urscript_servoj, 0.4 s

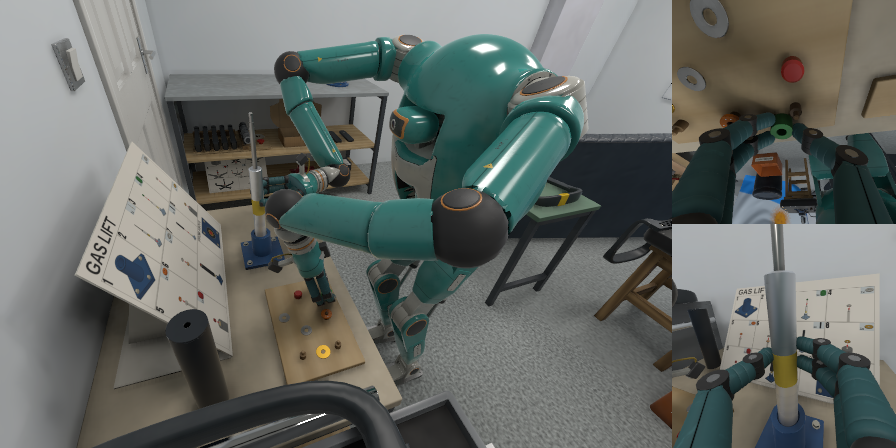R joints 99 30 -126 115 -27 -98 -134, 511 -11 168, 94 35 2, 35 -94 -1, 21, tips 0 -18 144, 12 20 146, -12 20 146. L joints 80 50 -80 91 -87 87 -46, 411 182 31, -34 8 -94, -23 -97 1, 17, tips 0 17 145, 12 -18 146, -12 -17 146. Torso joints 455. Base. Camera 583 610 559, -32 -74 -60, -94 34 7
servoj([1.7247, 0.5293, -2.2051, 2.0110, -0.4627, -1.7146, -2.3364]) # right
rq_move(213) # right
set_thumb([0.000, -0.018, 0.144]) # right
set_index([0.012, 0.020, 0.146]) # right
set_middle([-0.012, 0.020, 0.146]) # right
servoj([1.3922, 0.8700, -1.3940, 1.5893, -1.5261, 1.5101, -0.8100]) # left
rq_move(221) # left
set_thumb([0.000, 0.017, 0.145]) # left
set_index([0.012, -0.018, 0.146]) # left
set_middle([-0.012, -0.017, 0.146]) # left
set_torso([0.455])
set_base([0.000, 0.000, 0.0000])

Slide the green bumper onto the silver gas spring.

servoj([1.5749, 0.5373, -2.1411, 1.9139, -0.5746, -1.6569, -2.3902]) # right
rq_move(243) # right
set_thumb([0.000, 0.009, 0.131]) # right
set_index([0.012, -0.004, 0.137]) # right
set_middle([-0.012, -0.005, 0.136]) # right
servoj([1.3899, 0.8693, -1.3947, 1.5881, -1.5255, 1.5087, -0.8119]) # left
rq_move(251) # left
set_thumb([0.000, 0.011, 0.143]) # left
set_index([0.012, -0.014, 0.145]) # left
set_middle([-0.012, -0.012, 0.145]) # left
